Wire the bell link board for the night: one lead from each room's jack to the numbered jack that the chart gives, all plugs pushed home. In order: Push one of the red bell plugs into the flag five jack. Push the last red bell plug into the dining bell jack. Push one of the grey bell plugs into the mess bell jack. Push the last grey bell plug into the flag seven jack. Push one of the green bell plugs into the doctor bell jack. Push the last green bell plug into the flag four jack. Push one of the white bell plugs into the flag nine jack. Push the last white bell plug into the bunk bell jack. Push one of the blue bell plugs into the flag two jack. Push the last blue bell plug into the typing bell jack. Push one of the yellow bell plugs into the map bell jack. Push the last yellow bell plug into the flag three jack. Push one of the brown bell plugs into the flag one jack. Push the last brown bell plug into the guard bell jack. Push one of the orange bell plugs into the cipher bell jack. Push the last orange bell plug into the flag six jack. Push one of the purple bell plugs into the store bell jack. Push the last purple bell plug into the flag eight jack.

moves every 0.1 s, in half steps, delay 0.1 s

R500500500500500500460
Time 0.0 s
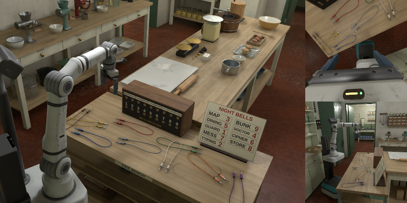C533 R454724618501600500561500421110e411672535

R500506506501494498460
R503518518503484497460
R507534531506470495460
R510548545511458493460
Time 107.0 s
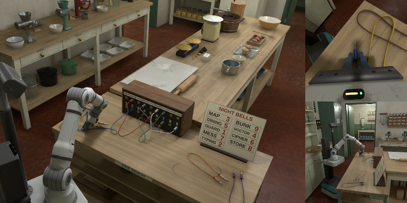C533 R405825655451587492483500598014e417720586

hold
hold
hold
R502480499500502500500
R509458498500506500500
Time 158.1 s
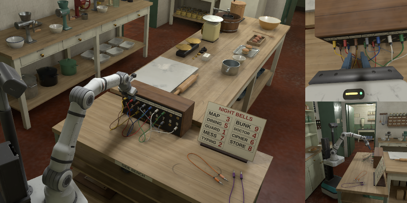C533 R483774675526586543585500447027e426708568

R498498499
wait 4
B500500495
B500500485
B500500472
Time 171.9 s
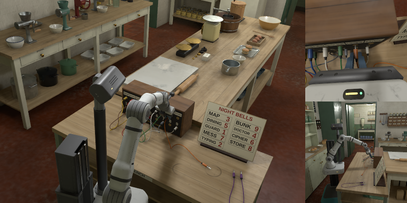C533 R542790652526588540585500447012e496709546

R521500535
R513500525
hold
hold
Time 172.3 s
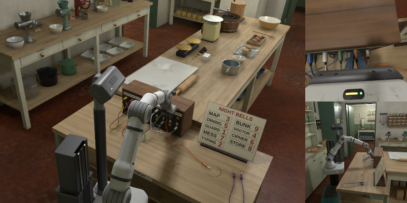C533 R543790654525588539585499447012e497711548

R505498512507498498515
R503498505
R501498504505500497500
R498498499
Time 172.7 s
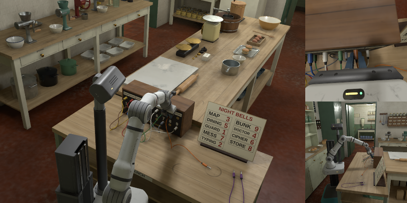C533 R543790655525588541585500447020e497711547

R495480494
R492460485
R477456464
R470466441500504500500
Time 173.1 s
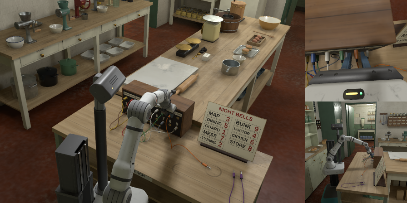C533 R542785653526587542585500447027e495707543

R492484422502522499500
R523504415503542497500
R546520422503552497500
R556526433503554497500
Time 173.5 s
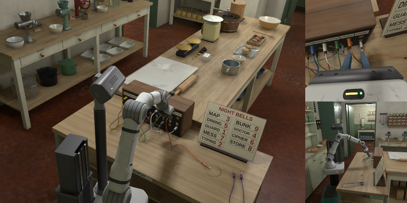C533 R543783637535586537573500431027e491701532

R560528439502556494500
R562528441502556494500
R562526441502556494500
R562528441500556494500
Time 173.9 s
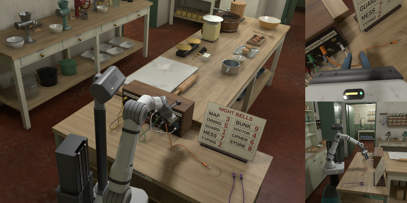C533 R555789624550584522540501408027e493701533

R562528441500556494500
R562526441500554494500
R560526441500554494500
R560526441500556494500
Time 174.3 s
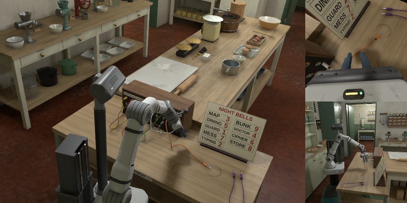C533 R568794611558582501501500400027e499705537

R559526443498556493500
R560526441497554495500
R557526442497554495500
R557528442495554494500
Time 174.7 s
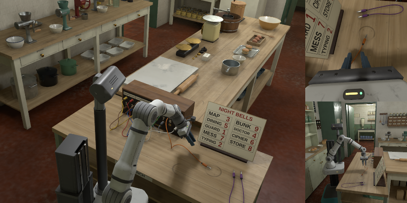C533 R581800599556579477462500408027e507711542

R556534446495552494500
R550540450497546495500
R531546467499530498500
R512546487498512499500
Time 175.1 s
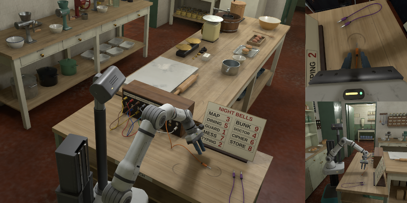C533 R592808588547577457432500427027e517719548

R501530496
hold
hold
hold
